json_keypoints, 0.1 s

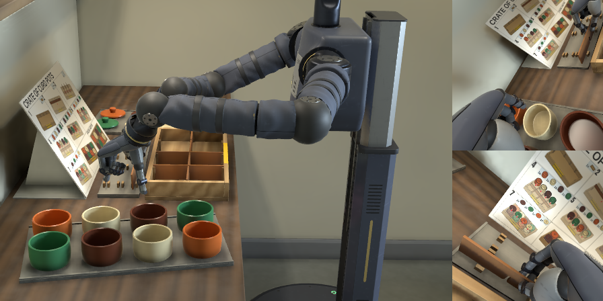R 563 94 62, 0 1 -100, 100 3 0, 0, tips 15 40 124, 24 55 126, 6 55 125, -10 40 60, -21 40 55. L 543 453 152, 0 0 -100, -83 56 0, 66, tips 15 9 124, 15 -102 125, 7 -43 74, -10 -40 66, -21 -39 60. Base. Camera 327 1789 762, -1 -93 -37, -100 0 2
{"right": {"points": [562.6, 93.6, 182.2, 552.9, 93.9, 62.2, 572.9, 94.5, 62.2], "thumb": [14.5, 40.5, 124.3], "index": [23.7, 54.9, 125.6], "middle": [5.8, 54.7, 125.4], "ring": [-10.1, 40.1, 60.1], "little": [-21.2, 39.8, 54.8]}, "left": {"points": [543.4, 452.7, 271.6, 507.7, 477.6, 151.7, 579.1, 428.9, 151.5], "thumb": [15.1, 8.8, 123.9], "index": [15.2, -101.7, 124.9], "middle": [6.5, -43.4, 74.5], "ring": [-9.7, -40.0, 65.7], "little": [-21.4, -39.0, 59.5]}, "base": [0.0, 0.0, 0.000]}

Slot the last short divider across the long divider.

{"right": {"points": [562.9, 93.2, 210.7, 553.1, 93.5, 90.7, 573.1, 94.2, 90.7], "thumb": [16.5, 54.1, 119.3], "index": [22.2, 48.8, 123.2], "middle": [5.5, 47.7, 122.3], "ring": [-10.1, 41.2, 57.4], "little": [-20.9, 39.9, 53.6]}, "left": {"points": [543.3, 452.6, 271.7, 507.8, 477.3, 151.9, 578.8, 428.9, 151.6], "thumb": [15.2, 8.8, 123.9], "index": [15.3, -101.9, 124.9], "middle": [5.7, -43.1, 73.9], "little": [-21.2, -38.9, 58.9]}, "base": [0.1, 0.0, 0.000]}
